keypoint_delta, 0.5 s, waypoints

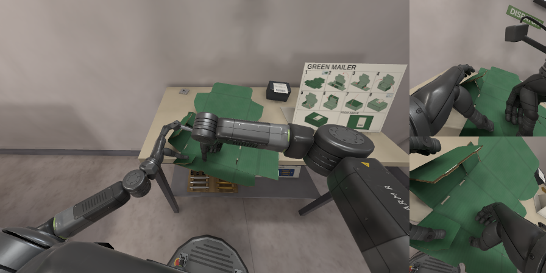R 6 482 350, -6 98 -19, 30 20 93, 43, tips 15 18 124, 21 76 125, 4 75 125, -12 76 121, -27 78 109. L -99 439 387, 77 33 54, 36 47 -80, 96, tips 17 26 115, 21 -119 115, 4 -121 117, -12 -121 113, -28 -117 92. Base. Head 13 45. Camera 1385, -1 73 68, 100 1 0

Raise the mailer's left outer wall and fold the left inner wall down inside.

R500504501499498492502501500t500500500i500508501r500500500l500500500 L473473518498498504502502496t498502499i501500501m500500500r500501500l500500500 B500500500
